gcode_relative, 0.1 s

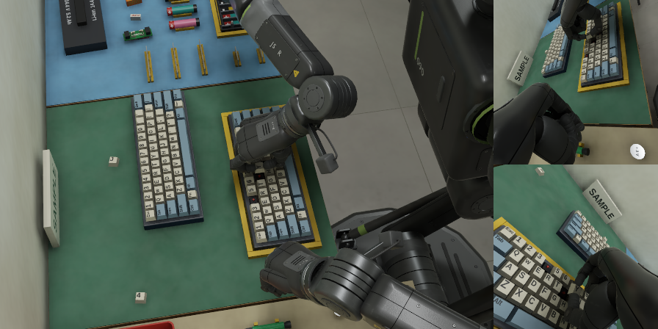R 364 3 44, 0 -18 -98, 100 0 0, 4, tips 17 32 107, 18 59 108, 7 43 72, -9 41 64, -22 40 58. L 349 255 75, 0 0 -100, -50 87 0, 0, tips 21 -44 80, 17 -48 124, 6 -44 74, -10 -40 66, -23 -39 60. Base. Camera 499 738 1115, -9 -57 -82, -99 17 -1

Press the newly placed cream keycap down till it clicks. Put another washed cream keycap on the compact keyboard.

T1 G91 G1 X0.0 Y0.0 Z0.0 A0.0 B0.0 C0.0 S3.5
